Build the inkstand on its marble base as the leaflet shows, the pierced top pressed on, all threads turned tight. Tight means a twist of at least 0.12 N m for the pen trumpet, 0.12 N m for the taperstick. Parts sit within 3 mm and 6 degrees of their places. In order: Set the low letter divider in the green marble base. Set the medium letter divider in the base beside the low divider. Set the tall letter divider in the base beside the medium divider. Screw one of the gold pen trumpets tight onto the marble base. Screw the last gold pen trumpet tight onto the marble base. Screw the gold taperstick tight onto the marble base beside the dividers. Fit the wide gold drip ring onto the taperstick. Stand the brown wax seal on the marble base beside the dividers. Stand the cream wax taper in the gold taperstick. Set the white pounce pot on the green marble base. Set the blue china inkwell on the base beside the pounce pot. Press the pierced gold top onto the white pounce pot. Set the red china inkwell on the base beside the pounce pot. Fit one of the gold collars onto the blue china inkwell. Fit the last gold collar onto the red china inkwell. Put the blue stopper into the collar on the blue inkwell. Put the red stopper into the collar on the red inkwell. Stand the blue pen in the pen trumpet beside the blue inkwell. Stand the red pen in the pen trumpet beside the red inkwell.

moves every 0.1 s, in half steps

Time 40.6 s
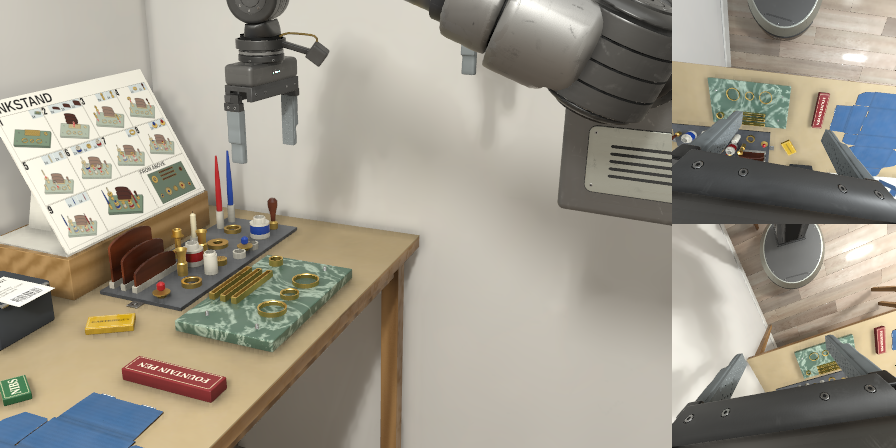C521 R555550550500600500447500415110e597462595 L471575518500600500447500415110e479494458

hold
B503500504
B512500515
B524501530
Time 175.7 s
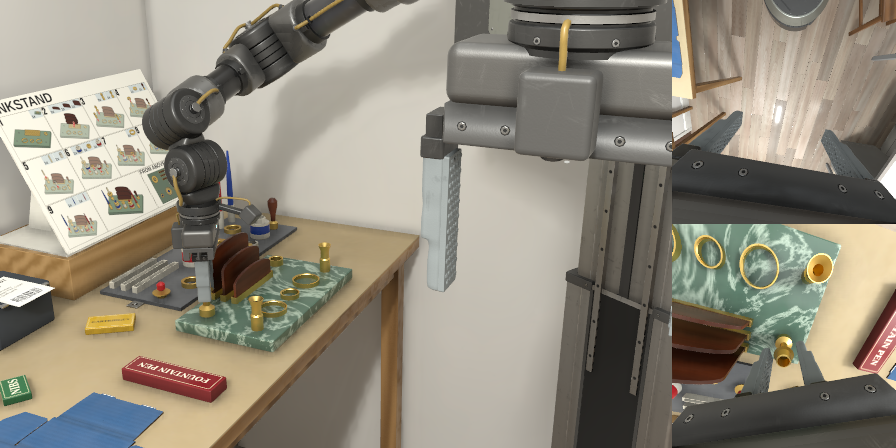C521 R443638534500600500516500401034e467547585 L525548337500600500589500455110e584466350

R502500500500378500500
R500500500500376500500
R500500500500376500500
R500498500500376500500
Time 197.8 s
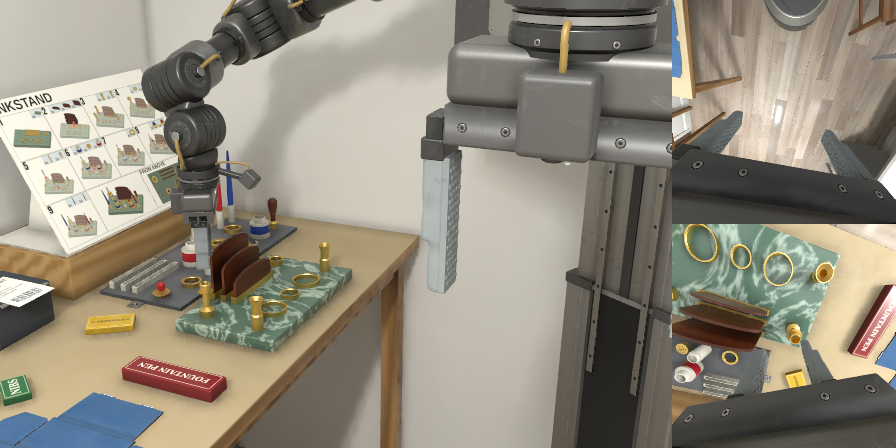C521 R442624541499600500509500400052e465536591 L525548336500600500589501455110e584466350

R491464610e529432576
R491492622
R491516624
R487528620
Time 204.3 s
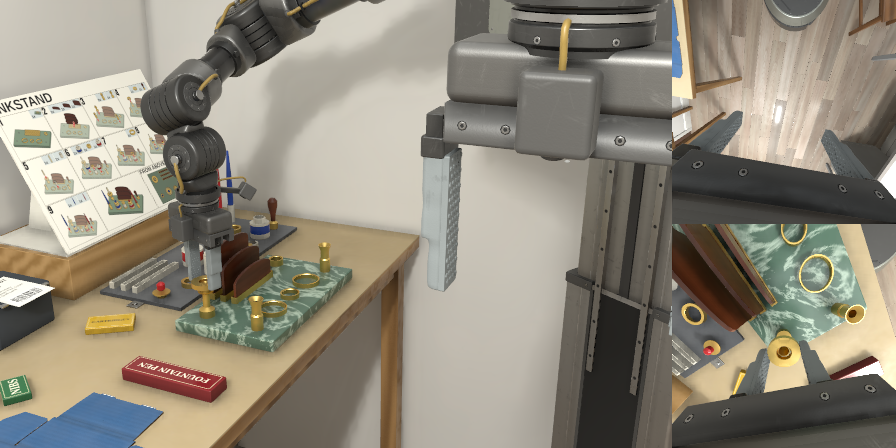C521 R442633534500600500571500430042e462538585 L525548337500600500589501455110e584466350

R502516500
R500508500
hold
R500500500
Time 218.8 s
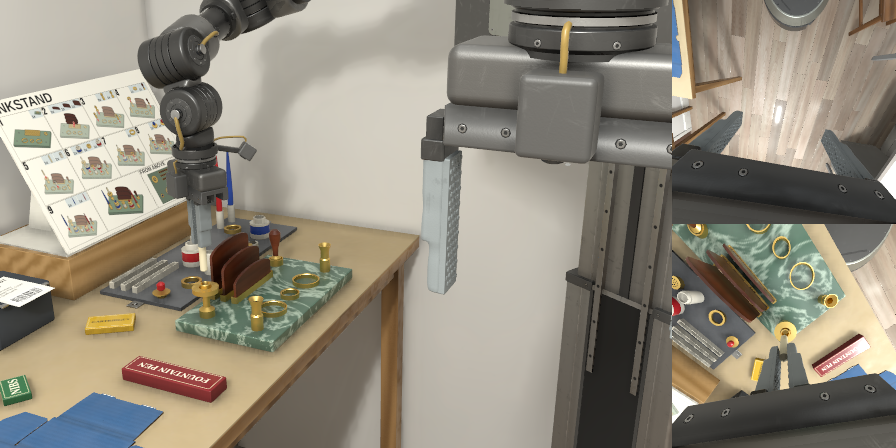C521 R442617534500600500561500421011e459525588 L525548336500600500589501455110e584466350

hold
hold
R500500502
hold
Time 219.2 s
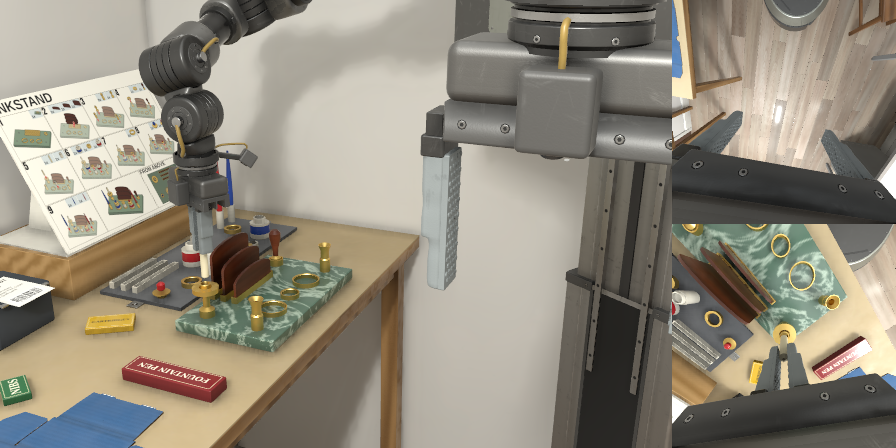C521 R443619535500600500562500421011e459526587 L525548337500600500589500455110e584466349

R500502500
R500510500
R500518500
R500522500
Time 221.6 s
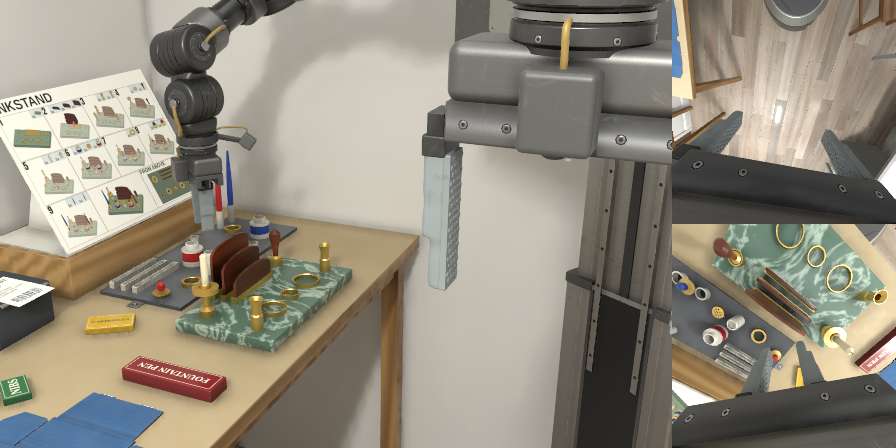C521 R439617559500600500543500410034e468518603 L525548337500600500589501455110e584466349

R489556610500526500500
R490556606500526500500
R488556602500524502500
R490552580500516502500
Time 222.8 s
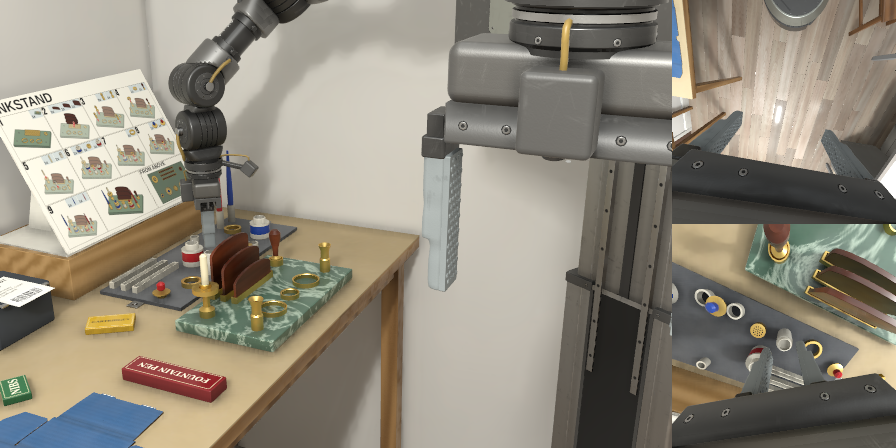C521 R436636586500600500523500403034e473521608 L525548337500600500589501455110e584466349

R500542498e489522482
R500548498
R498540500
R500526500
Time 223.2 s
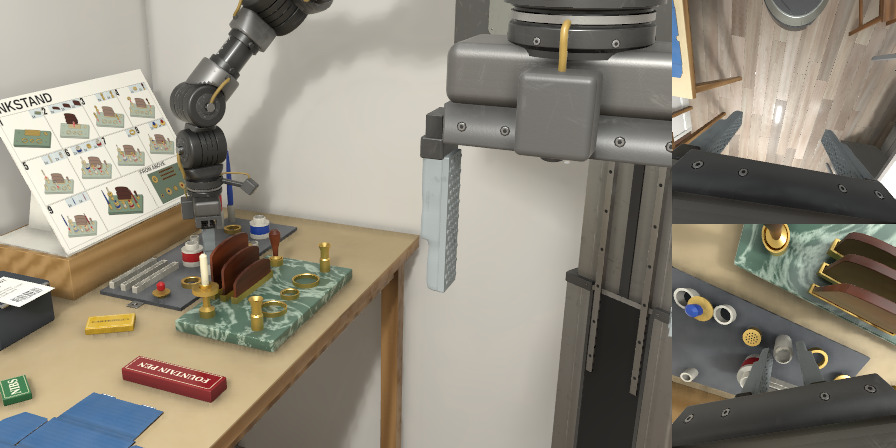C521 R436644586500600500523500403034e471526604 L525548336500600500589501455110e584466350

R502512500
R502504500
hold
R500498500500500500486
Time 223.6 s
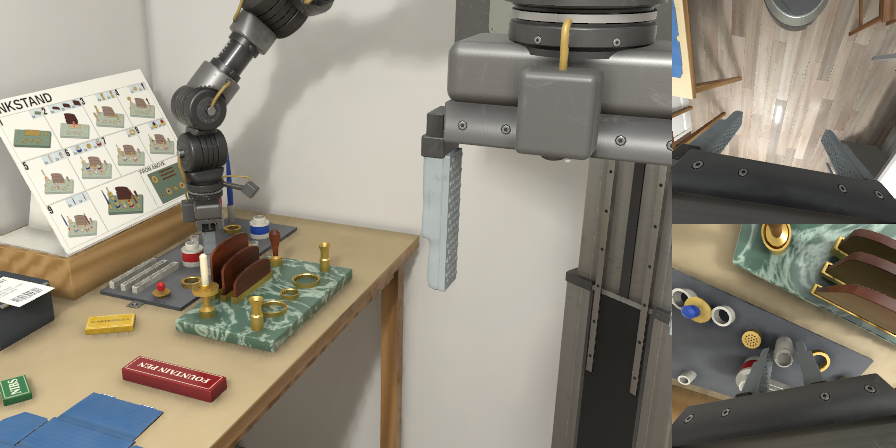C521 R436645586500600500523500403034e471527603 L525548337500600500589501455110e584466350

hold
R500500500
hold
R500498500
R500488498500500500493
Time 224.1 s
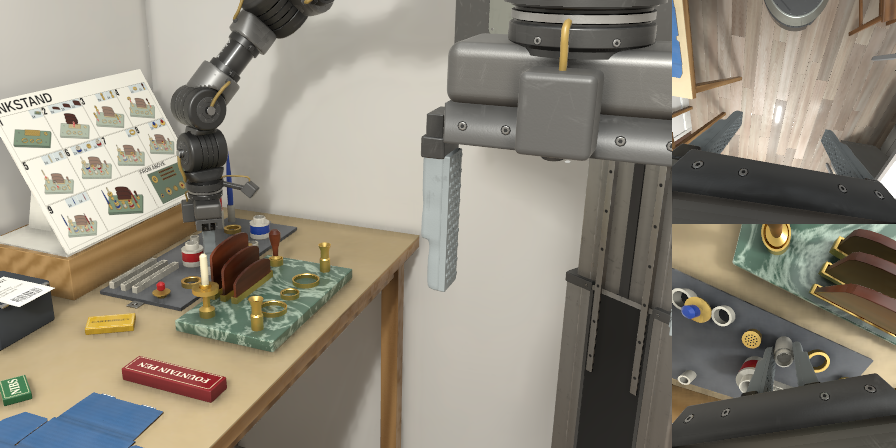C521 R436645586500600500523500403025e471527603 L525548337500600500589501455110e584466350

R500470498
R505442497500496500500
R509418493500490500500
R519402485500484500500
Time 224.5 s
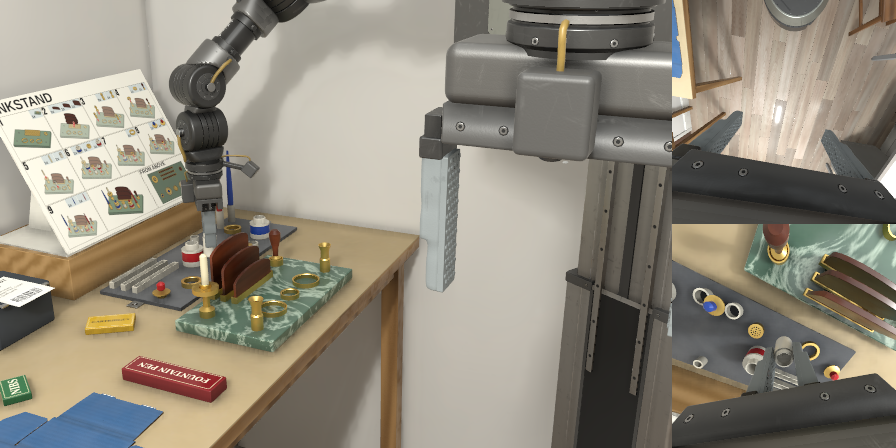C521 R437633585500600500527500404025e473521608 L525548337500600500589500455110e584466350

R533398473498478500500
R550410456500476498500
R565430442500474498500
R579458431500474498500
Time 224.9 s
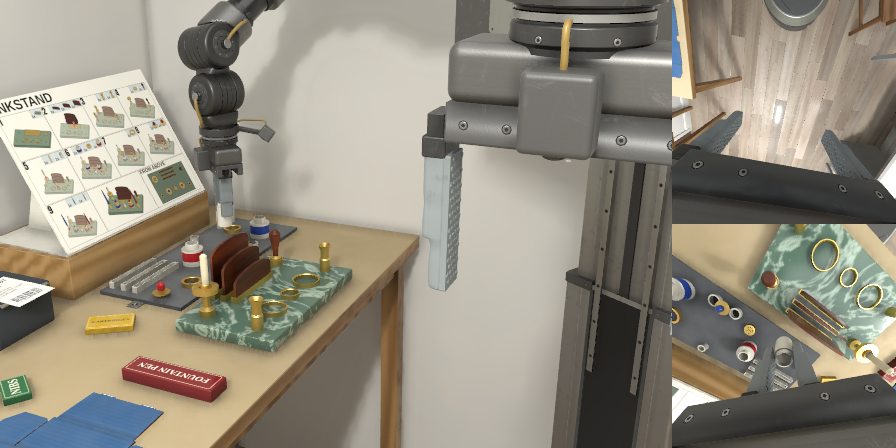C521 R447617576500600500542501409025e477511614 L525548337500600500589500455110e584466350

R584482425498476500500
R589504422498476500500
R587520422500474498500
R584538427500474498500
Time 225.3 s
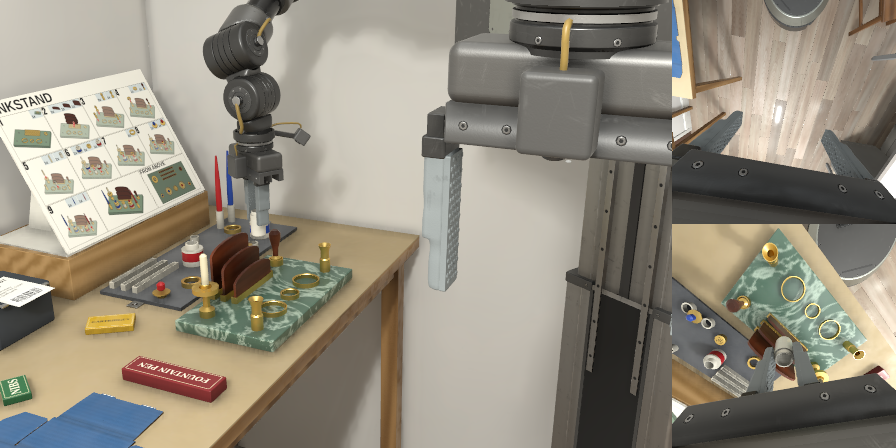C521 R462617563500600500555500417025e476513612 L525548337500600500589501455110e584466350

R574556434500476498500e467558456
R560574447498480500500
R541582462500482500500
R525572482
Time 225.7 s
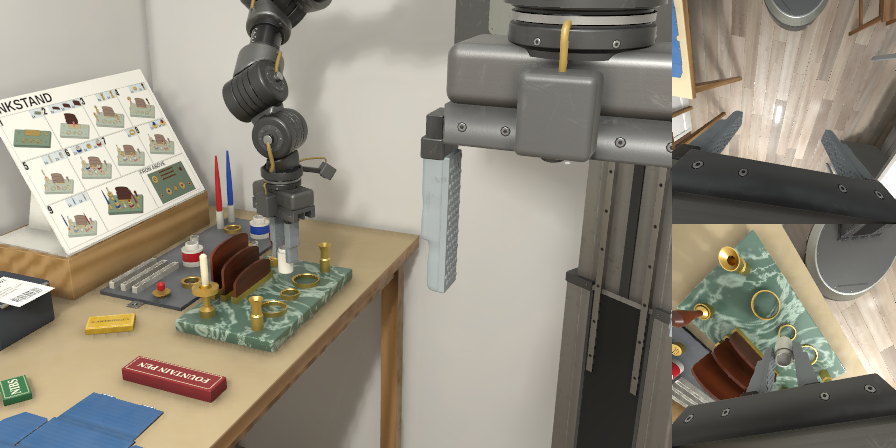C521 R475632552500600500568500426025e471525604 L525548336500600500589501455110e584466349

R512552492
R502528498
hold
hold
hold
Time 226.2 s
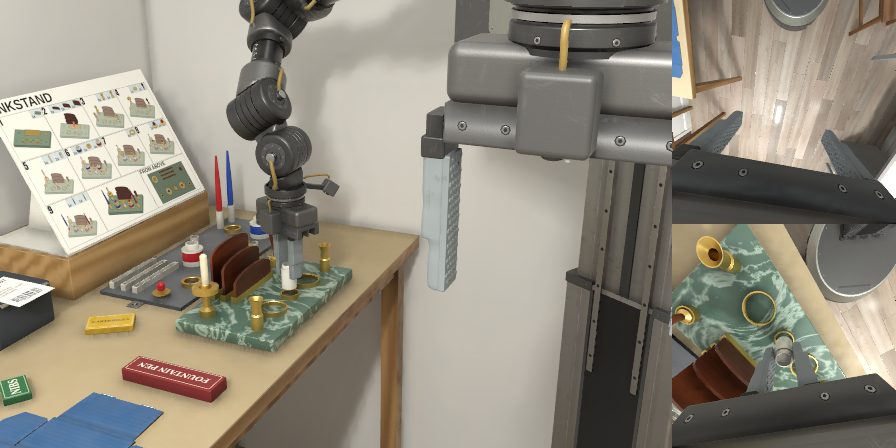C521 R476637551500600500568500427025e471530601 L525548336500600500589501455110e584466349

hold
R500506500
R502512500
R502516500
R500516500
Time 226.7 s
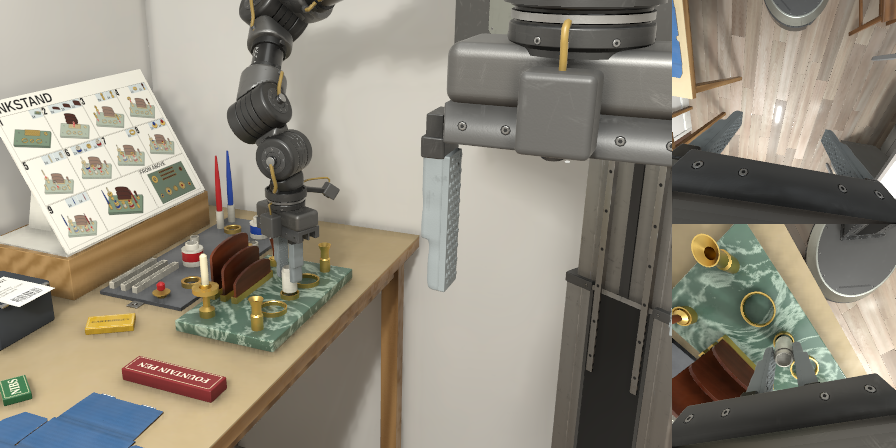C521 R476639552500600500568500427025e471531601 L525548337500600500589501455110e584466350

R500514500
R500512500
hold
hold
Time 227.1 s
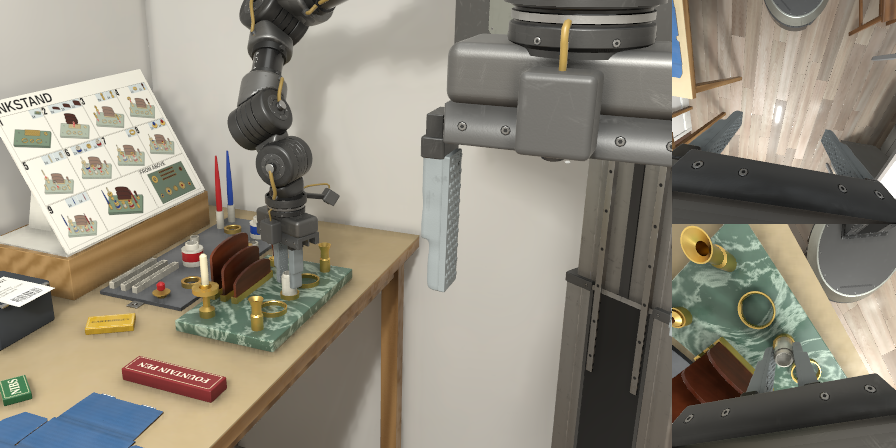C521 R476642552500600500568500427025e471533600 L525548337500600500589501455110e584466350

hold
R502500500500500500510
hold
R500500500
hold
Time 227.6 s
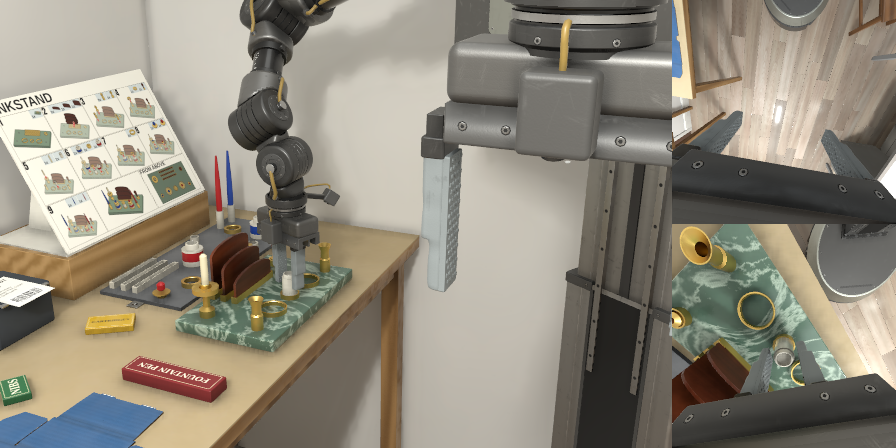C521 R476642552500600500568500427035e471533600 L525548337500600500589501455110e584466350

R500498500
R500484500
R499466504
R495440519500504500500
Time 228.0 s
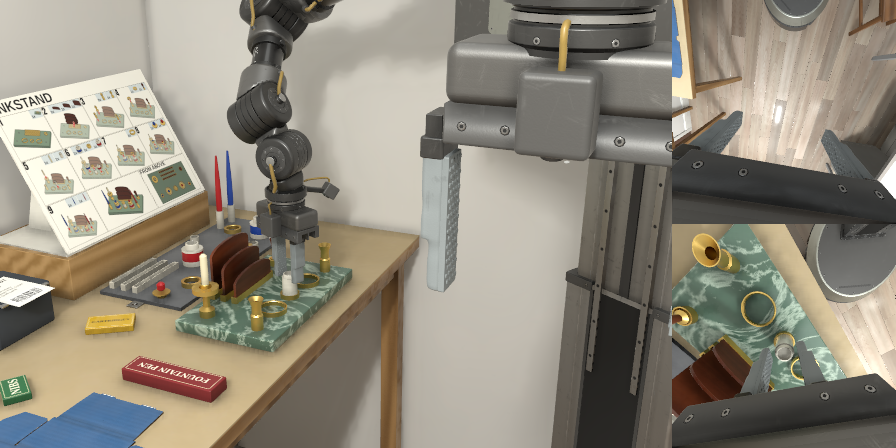C521 R476638552500600500568500427035e471531601 L525548336500600500589500455110e584466349

R491422539500510500515
R484426568500516500500
R478446590500518500500
R475470607500520500500
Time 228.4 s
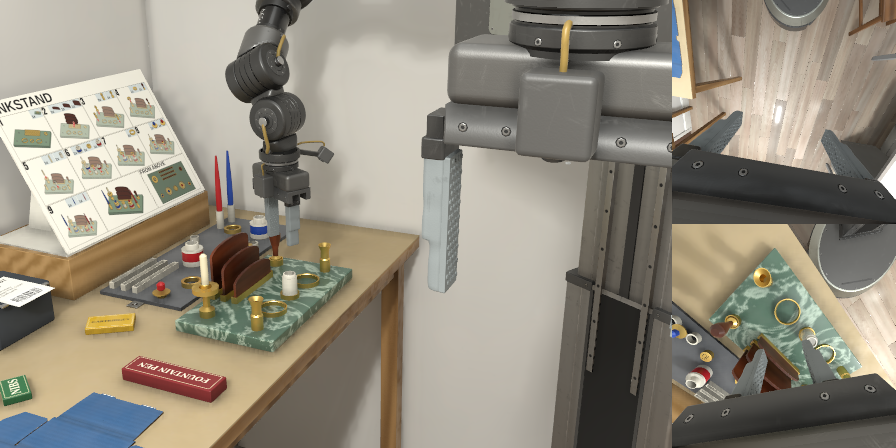C521 R472625566500600500560500420050e476517612 L525548336500600500589501455110e584466349

R472488613500520500500
R472502617500522500500
R472510615500522500500
R474514617500522500500
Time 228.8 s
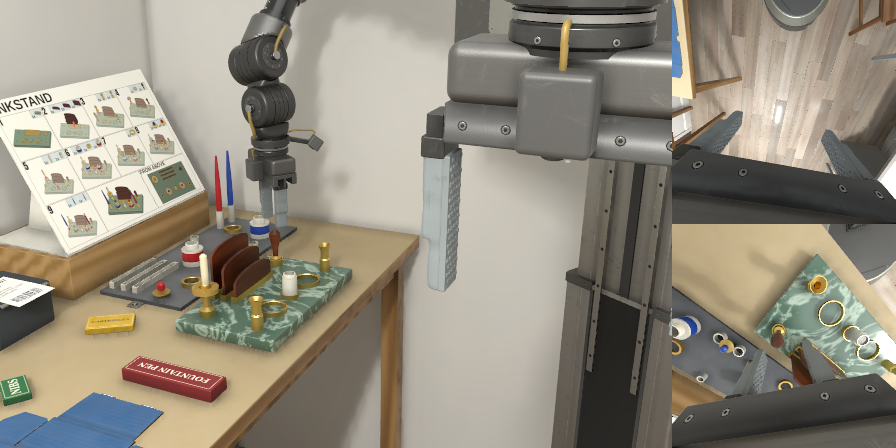C521 R467625588500600500547500412050e484506619 L525548337500600500589501455110e584466349

R472514617500522500500
R472512617500522500500
R472512615500520502500
R472514615500520502500
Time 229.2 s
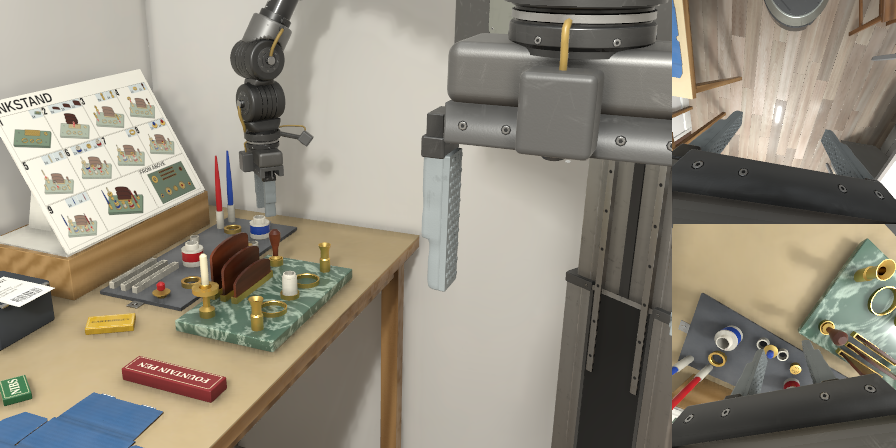C521 R461628611500600500534500406050e486502621 L525548337500600500589501455110e584466350

R472514613500520500500
R475516609500518500500
R476518601502514500500
R483524572502508500500
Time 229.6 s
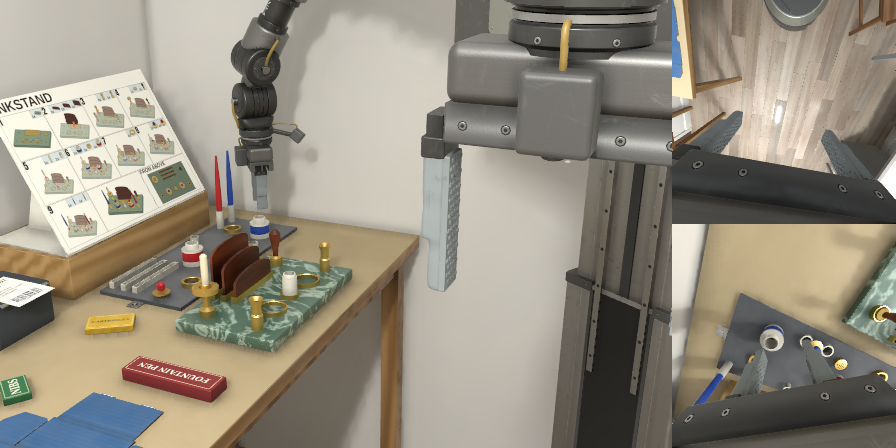C521 R456631631500600500524500403050e486505620 L525548337500600500589501455110e584466350

R489526541
R498520514
R499508504
hold
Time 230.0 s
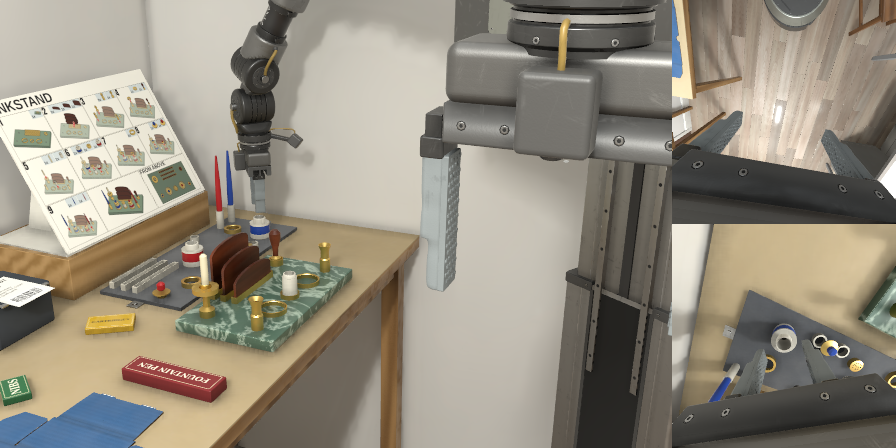C521 R455635634500600500523500403050e484510619 L525548337500600500589501455110e584466350

hold
hold
R500514500500502500500
R500528500
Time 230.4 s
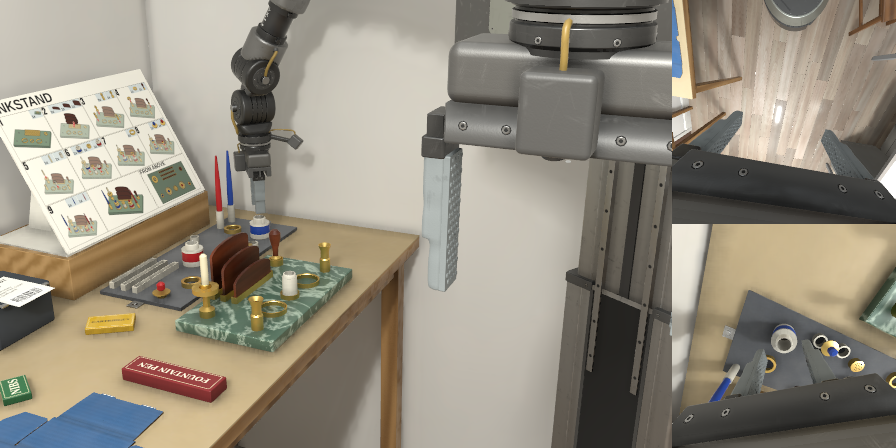C521 R455636634500600500523500403050e484511619 L525548337500600500589501455110e584466349

R500546498
R500552500
R500544500
R500528500
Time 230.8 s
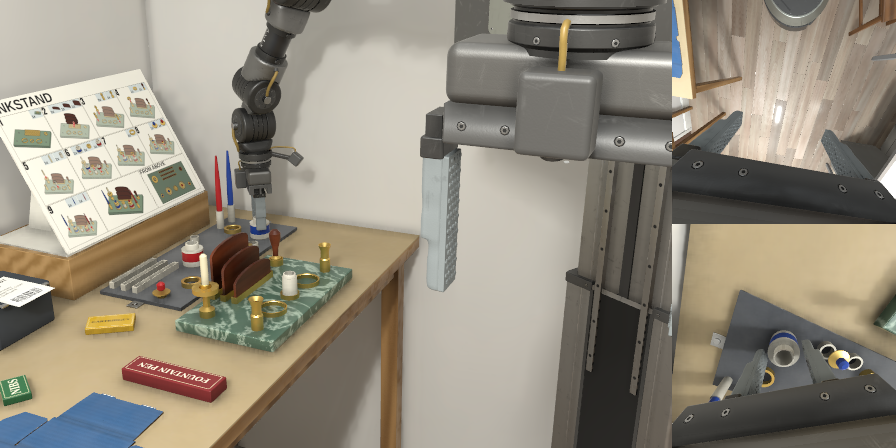C521 R455644634501600500522500403050e482519616 L525548337500600500589500455110e584466350

R500512500e495510493
Re495502495
hold
R502500500500500500486
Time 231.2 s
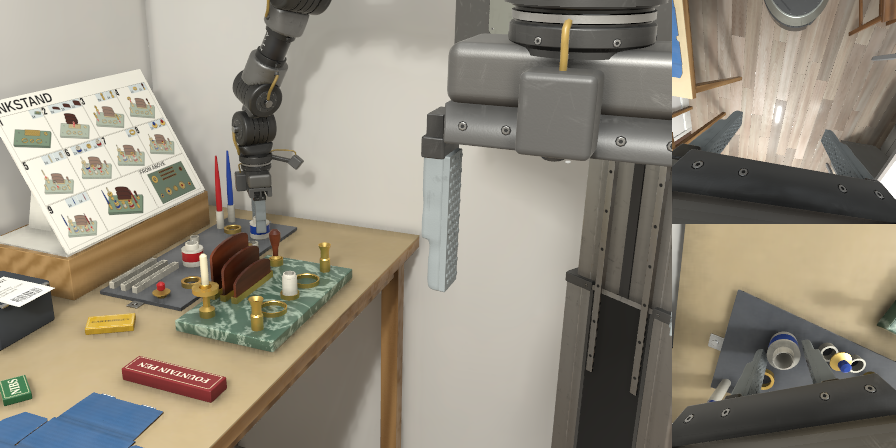C521 R455646634500600500522500403050e481521615 L525548337500600500589501455110e584466350

R500500500
hold
hold
R500498500
R500486500500500502491
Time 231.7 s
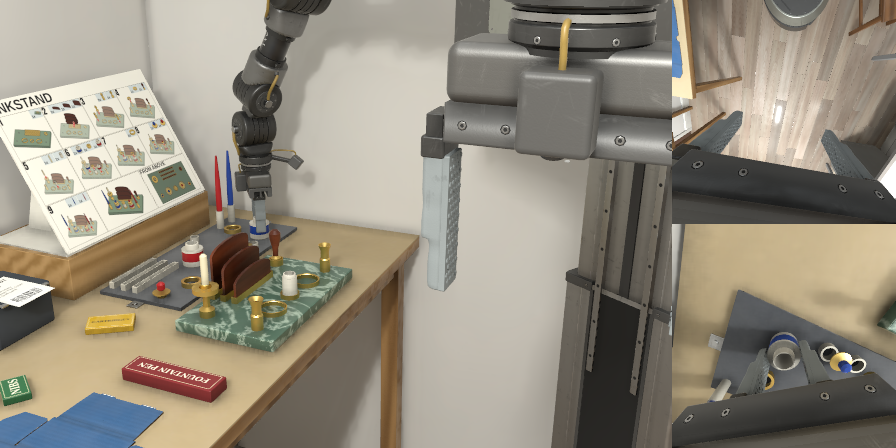C521 R455646634500600500522500403042e481521615 L525548337500600500589501455110e584466350

R500470498
R502442488500498500500
R504420474500494500500
R509410449500490500500
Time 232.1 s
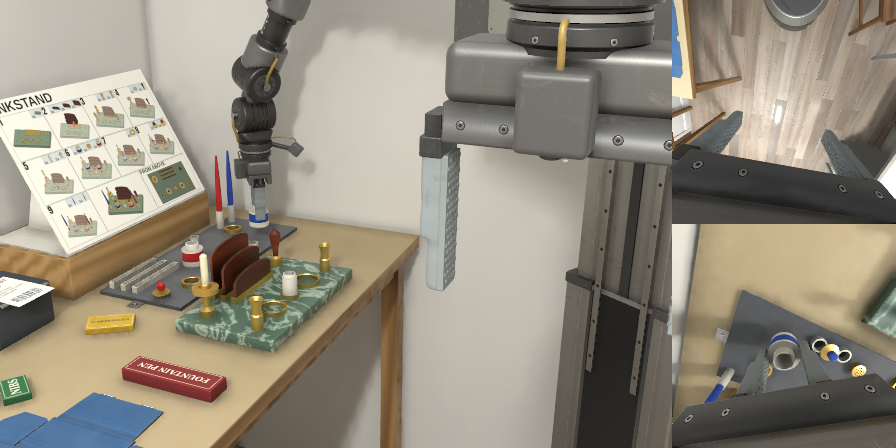C521 R455636632500600500524500403041e484511619 L525548337500600500589500455110e584466350

R513418425500486500500
R515436403500482498500
R515456393498482498500
R514474385498482498500
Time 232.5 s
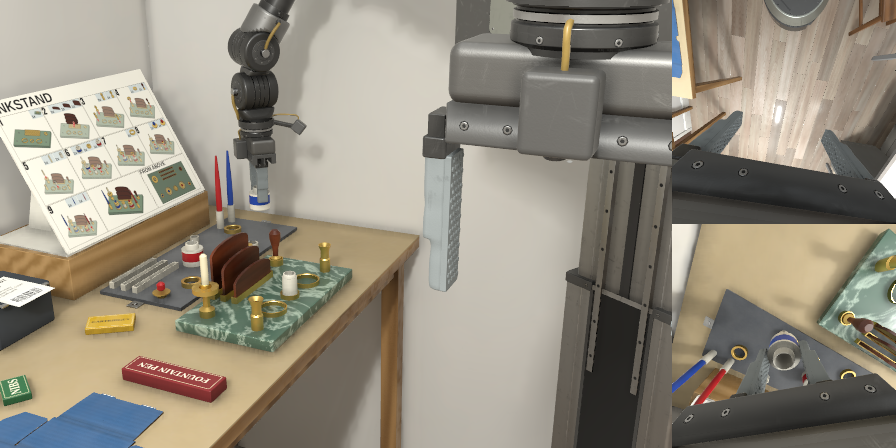C521 R458623615500600500534500406041e488499622 L525548336500600500589501455110e584466350

R516486385500482500500
R517496381500482500500
R517500381498482500500
R517500381498482500500
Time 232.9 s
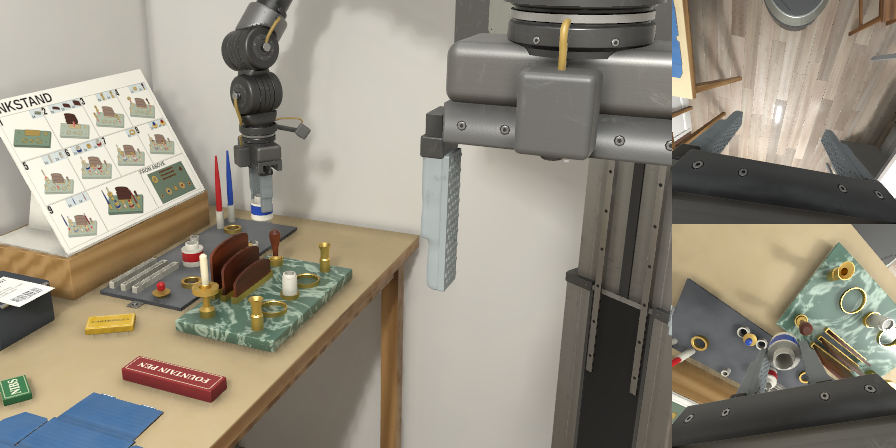C521 R461622593500600500545500411041e486502621 L525548337500600500589500455110e584466350

R516500383500482500500
R517500381500482500500
R517502381500484500500
R517502381500484500500e446558446
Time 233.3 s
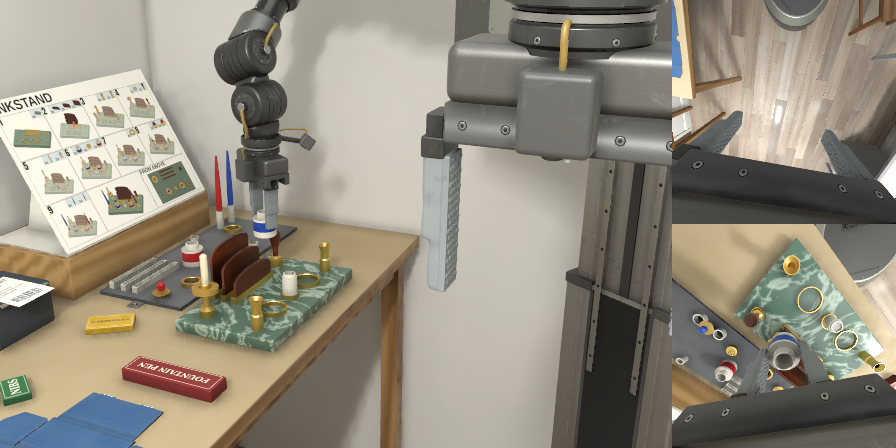C521 R465622570500600500555500417041e479512615 L525548337500600500589500455110e584466350

R517506381500482500500e442562435
R514514385500482500500
R517528391500484498500
R514550407500486500500
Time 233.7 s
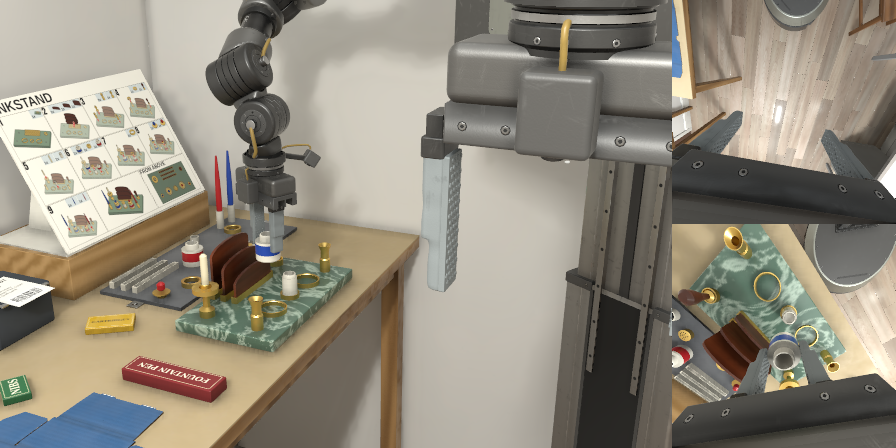C521 R468625547500600500565500424041e468525601 L525548336500600500589500455110e584466350

R510568431500490500500
R507568461
R503552482
R501526496
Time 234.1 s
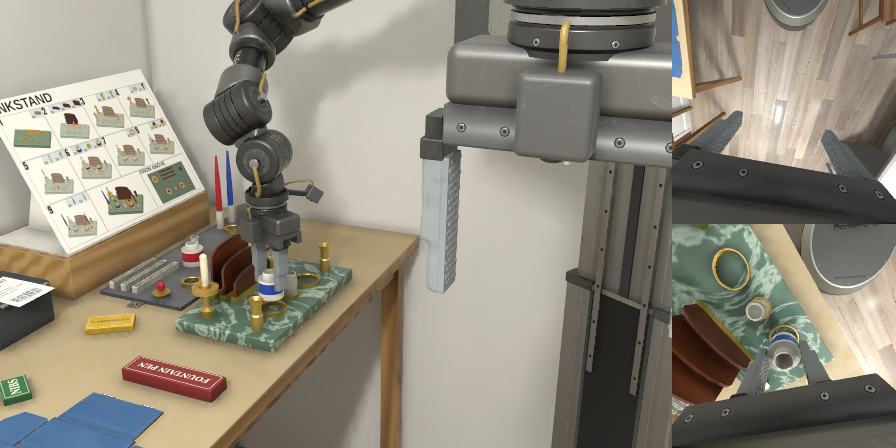C521 R469636538500600500568500427041e465536591 L525548336500600500589500455110e584466350

R502508500
hold
hold
hold
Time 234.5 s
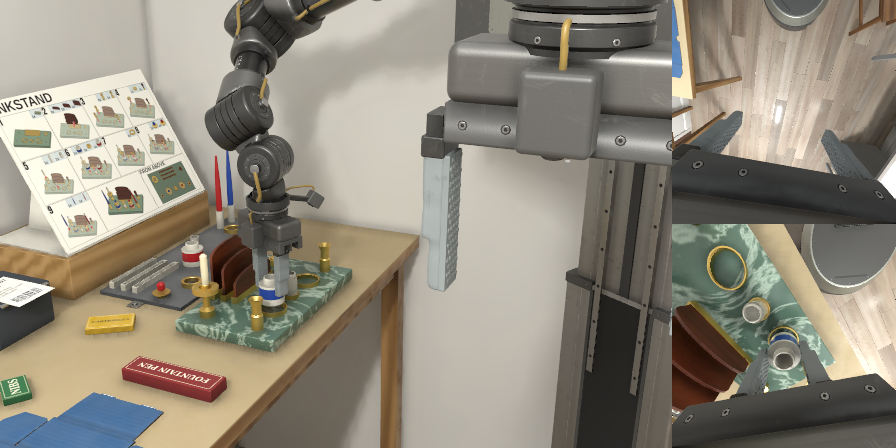C521 R469638537500600500568500427041e465537590 L525548337500600500589501455110e584466350

R500506502
R500512502
R502516502500500498500
R502516500
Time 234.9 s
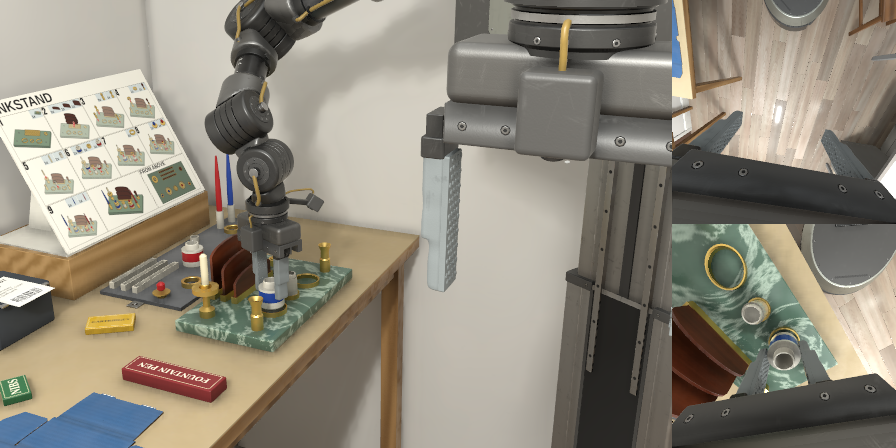C521 R469640538500600500568500427041e465538590 L525548337500600500589501455110e584466350

R500516500
R500512500
R500506500
hold
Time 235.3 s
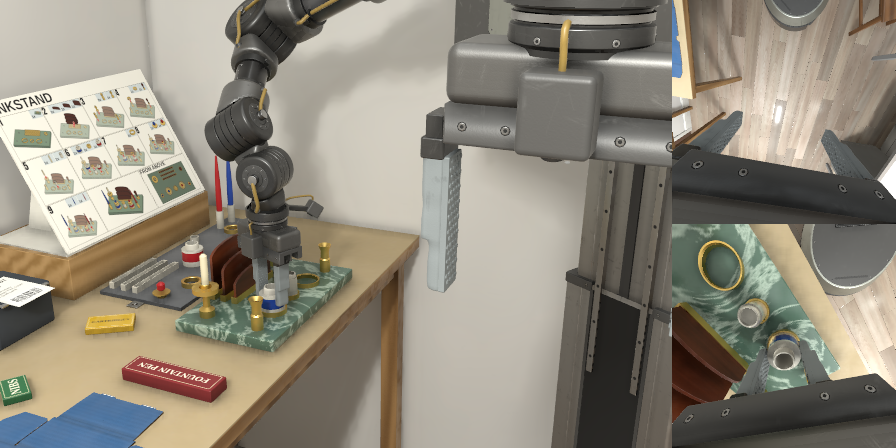C521 R469642538501600500568500427041e466539590 L525548336500600500589501455110e584466350

hold
R500500500500500500510
R500500500500500500509
hold
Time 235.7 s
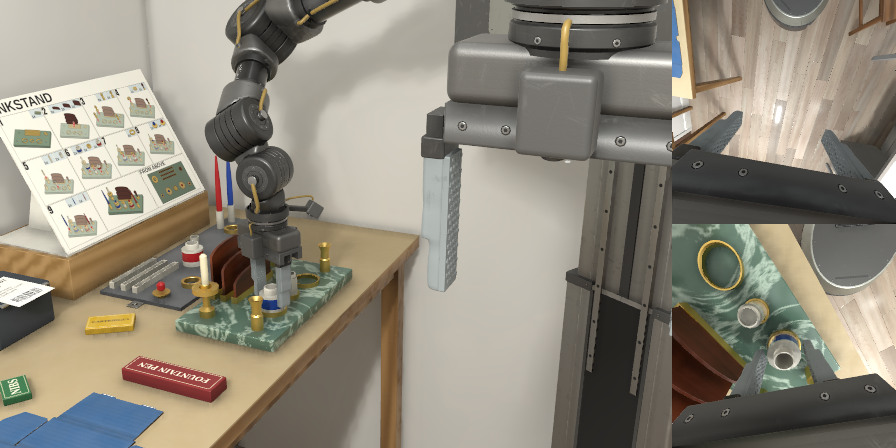C521 R469642538501600500568500427051e466539590 L525548337500600500589501455110e584466350

hold
R500496500
R500482500
R499460504500502500500
R493432517500506500500
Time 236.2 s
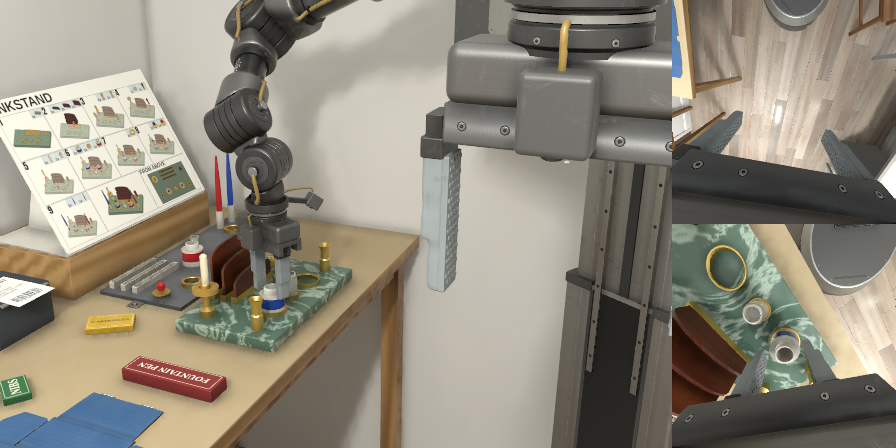C521 R469637538501600500567500426050e465537591 L525548336500600500589500455110e584466350

R484412534500512500485
R471412560500518500500
R461426583500522500500
R452450601500524500500
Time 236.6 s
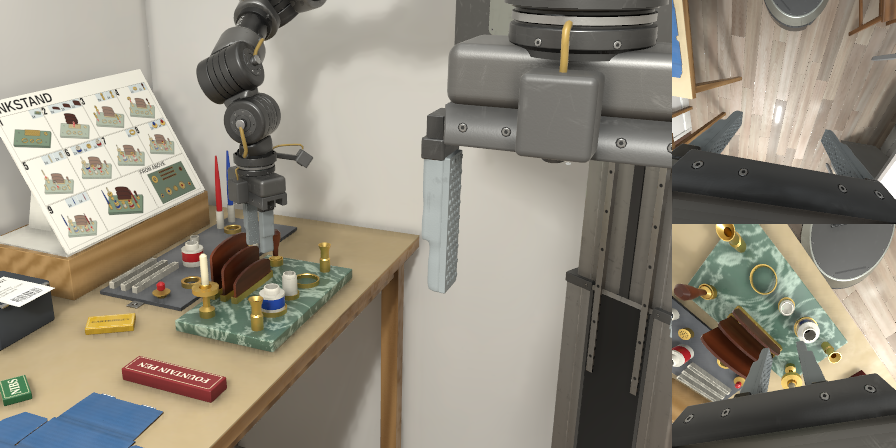C521 R463622550500600500558500418035e468524601 L525548336500600500589501455110e584466350

R447470608500524500500
R444488612500524500500
R444500612500524500500
R444512612500524500500
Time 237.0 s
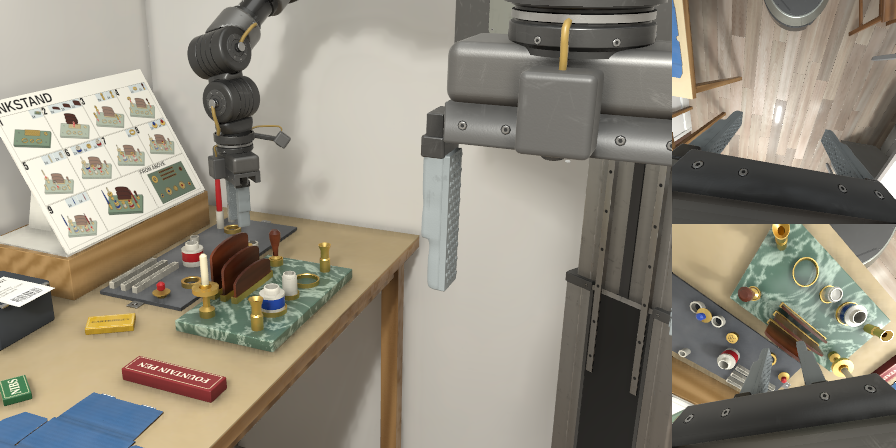C521 R452620572501600500544499410035e476513612 L525548337500600500589501455110e584466350

R444522612502524500500
R447538606502524502500
R453556597500522502500
R462578579500520502500
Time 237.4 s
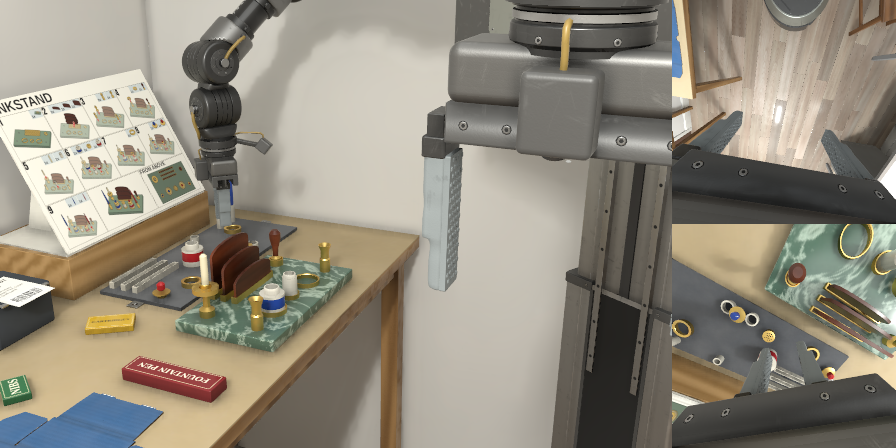C521 R442628592500600500529500404035e478513614 L525548337500600500589501455110e584466350

R472588556500516500500e477552470
R485580530502510500500
R492558513
R500532502
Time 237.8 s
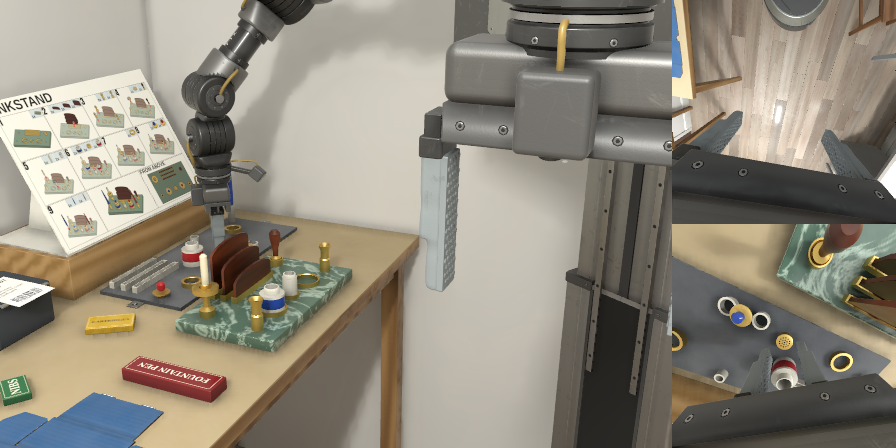C521 R439642598500600500523500403035e475522609 L525548337500600500589500455110e584466350

R502512500500502502500
hold
hold
hold
